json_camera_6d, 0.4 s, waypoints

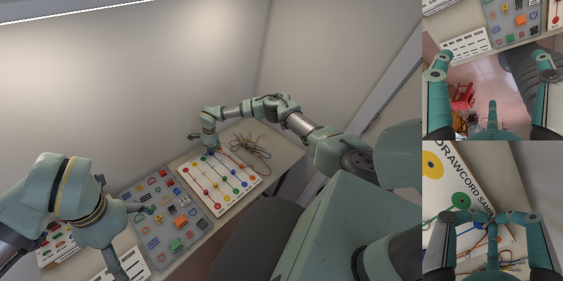R -13 54 997, -2 67 74, 35 -69 63, 12, tips 0 -17 132, 10 7 132, -11 7 132. L -204 223 434, 1 69 73, 62 -57 54, 142, tips 0 82 147, 71 -41 147, -71 -41 147. Base. Camera 1537, -1 -69 -73
{"right": {"position": [-0.013, 0.054, 0.997], "rotation": [-0.936, -0.273, 0.223, 0.352, -0.693, 0.629], "gripper": 0.012, "thumb": [0.000, -0.017, 0.132], "index": [0.010, 0.007, 0.132], "middle": [-0.011, 0.007, 0.132]}, "left": {"position": [-0.204, 0.223, 0.434], "rotation": [-0.784, -0.447, 0.430, 0.620, -0.572, 0.537], "gripper": 0.142, "thumb": [0.000, 0.082, 0.147], "index": [0.071, -0.041, 0.147], "middle": [-0.071, -0.041, 0.147]}, "base": [0.000, 0.000, 0.000]}

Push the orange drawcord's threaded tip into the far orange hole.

{"right": {"position": [-0.009, 0.042, 0.985], "rotation": [-0.933, -0.278, 0.229, 0.360, -0.690, 0.628], "gripper": 0.017, "thumb": [0.000, -0.018, 0.132], "index": [0.013, 0.009, 0.132], "middle": [-0.014, 0.008, 0.132]}, "left": {"position": [-0.204, 0.223, 0.433], "rotation": [-0.784, -0.446, 0.431, 0.620, -0.572, 0.537], "gripper": 0.142, "thumb": [0.000, 0.082, 0.147], "index": [0.071, -0.041, 0.147], "middle": [-0.071, -0.041, 0.147]}, "base": [0.000, 0.000, 0.000]}
